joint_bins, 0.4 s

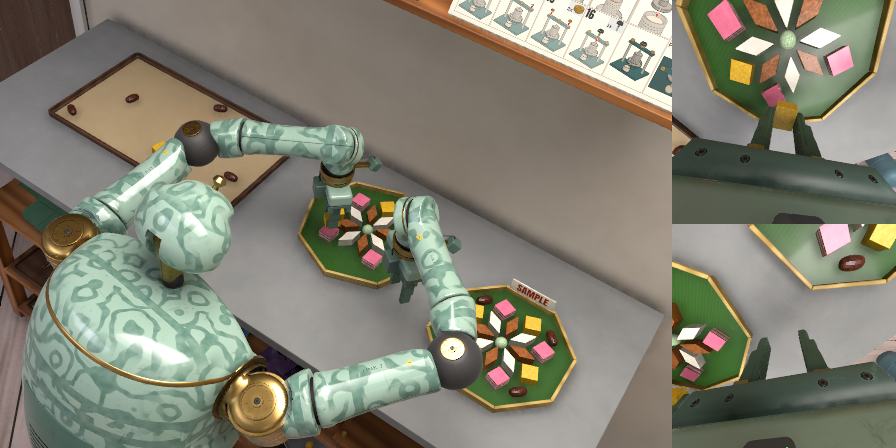R joints 131 43 -99 98 -112 114 49, 569 -213 92, -1 0 -100, -51 -86 0, 40. L joints 121 6 -86 67 140 -123 66, 616 10 93, 0 1 -100, -62 -78 -1, 26. Torso joints 121. Base. Camera -331 -687 1377, 54 39 -74, 65 -75 8

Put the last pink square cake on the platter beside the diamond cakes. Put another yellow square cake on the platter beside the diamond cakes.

128 128 128 128 128 128 128 93 128 127 128 127 128 128 128 57 128 123 110 118
